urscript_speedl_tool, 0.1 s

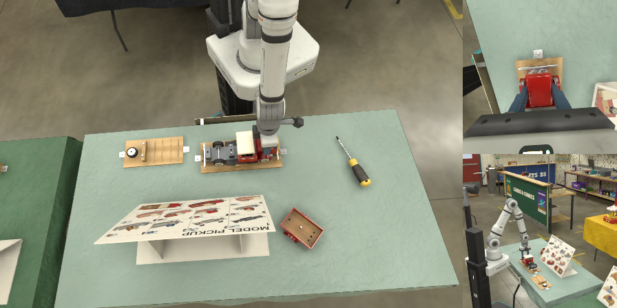R 69 821 388, 0 100 -1, 7 -1 -100, 48. Base. Camera 892, -5 92 40, 100 6 0

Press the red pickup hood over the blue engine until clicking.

speedl(in_tool([0.000, 0.000, 0.015, -0.01, 0.03, 0.00]), a=5)
rq_move(110)
set_base([0.000, 0.000, 0.00])
